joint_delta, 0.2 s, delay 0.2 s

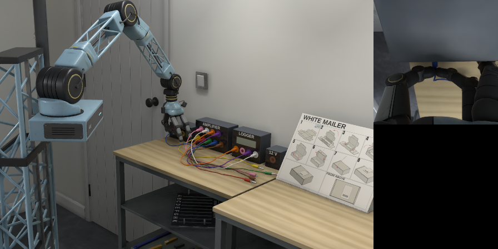R joints -68 57 -13 87 18 36 94, 454 655 43, 3 3 -100, 67 -75 0, 0, tips 0 -13 159, 30 102 173, 0 9 160, -30 103 173. Torso joints 656. Base. Camera 548 -1797 757, -1 97 -26, 100 1 1

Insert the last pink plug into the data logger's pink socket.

R495473494515496513502518t500492499i500522484m500510500r500522484 B500500500
